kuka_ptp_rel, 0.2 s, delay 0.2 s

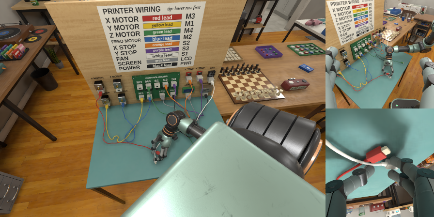R joints -16 24 106 58 -85 -160, 334 -209 22, 0 58 -82, -96 22 15, 22, tips 0 -17 144, 12 24 150, -12 21 147. L joints -15 146 117 45 66 147, 430 128 554, 0 -96 -29, -100 0 0, 126, tips 0 75 145, 12 -74 147, -12 -74 147. Torso joints 791. Base. Camera 108 -51 746, 45 -42 -78, -68 -73 0

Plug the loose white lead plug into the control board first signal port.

R: PTP_REL {A1 0.08, A2 -0.01, A3 -0.26, A4 0.02, A5 0.07, A6 -0.17}
R: GRIP(22.0)
L: PTP_REL {A1 -0.03, A2 0.05, A3 -0.01, A4 0.05, A5 0.01, A6 -0.04}
